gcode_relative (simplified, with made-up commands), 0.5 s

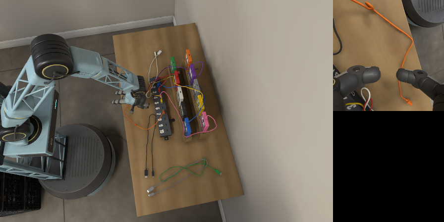R 578 182 76, -17 6 -98, -93 31 18, 24, tips 0 -25 157, 30 124 157, 0 23 160, -30 125 157. Base. Camera 737 -374 1420, 2 35 -94, 100 -6 0

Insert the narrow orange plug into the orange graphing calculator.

G91 G1 X-3.1 Y19.8 Z27.6 A-0.3 B0.1 C-26.8 S24.6
